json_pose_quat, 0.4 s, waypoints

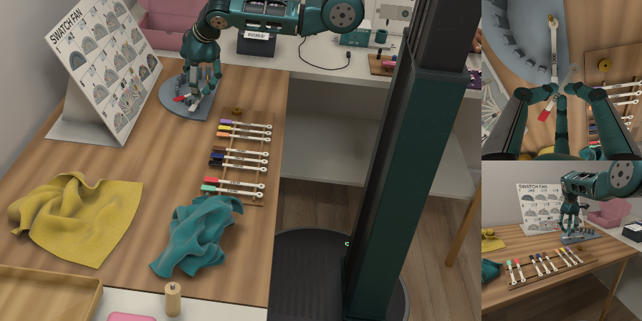R 411 -46 76, -1 0 -100, -78 62 1, 12, tips 0 -15 153, 11 7 152, -12 7 152. Base. Camera 196 1151 766, 6 -80 -60, -99 -13 7
{"arm": {"position": [0.411, -0.046, 0.076], "rotation": [0.005, 0.434, -0.901, -0.005], "gripper": 0.012, "thumb": [0.000, -0.015, 0.153], "index": [0.011, 0.007, 0.152], "middle": [-0.012, 0.007, 0.152]}, "base": [0.000, 0.000, 0.000]}

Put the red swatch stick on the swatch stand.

{"arm": {"position": [0.442, -0.102, 0.079], "rotation": [0.001, 0.513, -0.858, 0.002], "gripper": 0.000, "thumb": [0.000, -0.009, 0.150], "index": [0.009, 0.004, 0.150], "middle": [-0.011, 0.004, 0.151]}, "base": [0.000, 0.000, 0.001]}
